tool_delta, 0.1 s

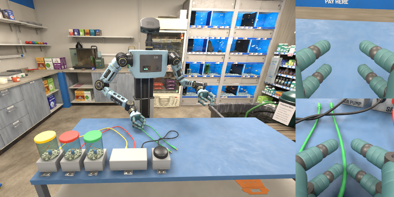R -37 513 814, 46 33 -82, -87 0 -49, 15, tips 19 -15 131, 19 15 131, -19 9 129, -19 -10 129. L 439 367 907, 9 32 -94, -100 0 -10, 36, tips 19 26 131, 19 -26 131, -19 -26 131, -19 26 131. Base. Camera 1411, 0 35 94, 100 -1 0

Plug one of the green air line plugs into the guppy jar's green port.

R499500495500500500499t500500500i500500500m500488494r500511495 L500500500500500500501i500500500r500500500 B500500500
